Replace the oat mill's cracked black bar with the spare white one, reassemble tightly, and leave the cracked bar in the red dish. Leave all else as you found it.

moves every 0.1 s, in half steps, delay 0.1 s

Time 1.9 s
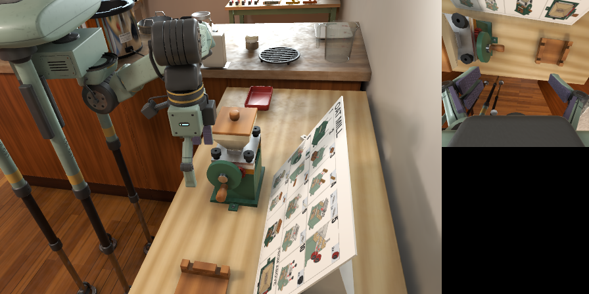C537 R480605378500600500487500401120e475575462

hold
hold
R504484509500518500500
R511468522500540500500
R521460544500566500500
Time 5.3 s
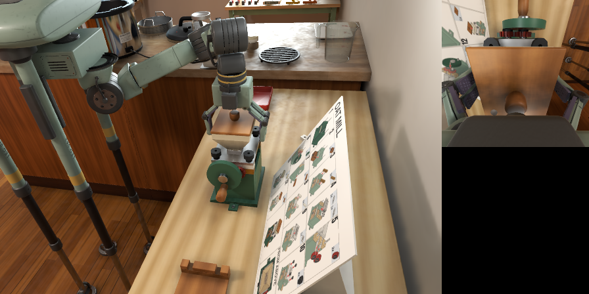C537 R501617418500600500403500524120e484587502

R500500500500500500460
R500500500500500500464
hold
hold
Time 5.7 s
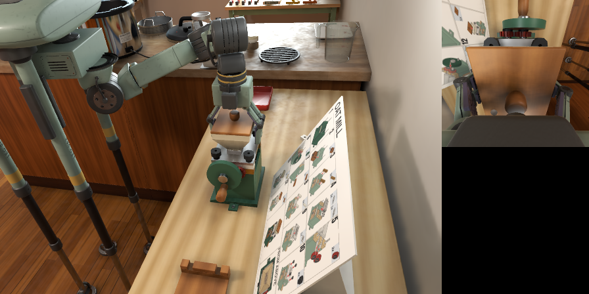C537 R501617418500600500403500524089e484587502

hold
hold
hold
hold
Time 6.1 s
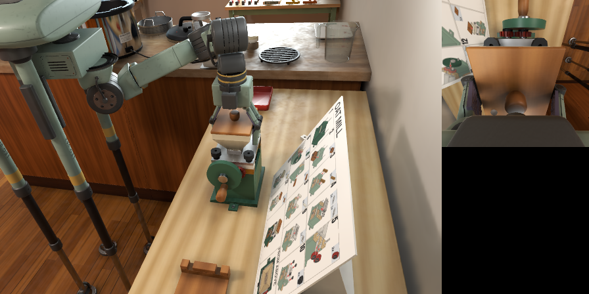C537 R501617418500600500403500524086e484587502

R500500500500500500490
hold
hold
hold
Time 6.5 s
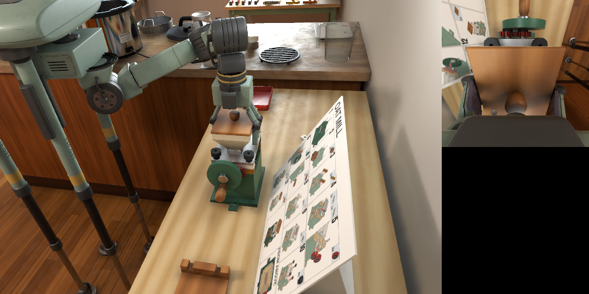C537 R501617418500600500403500524085e484587501

hold
R500490500
R500478500
R498470499
R500468504e493480501
R507466529e490482522
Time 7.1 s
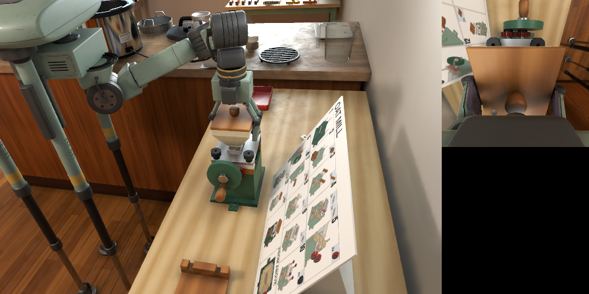C537 R501613418500600500403499524085e484585501

R515466561e487490548
R520480591e474482580
R525494612500500500500e466484600
R526504622e466504602
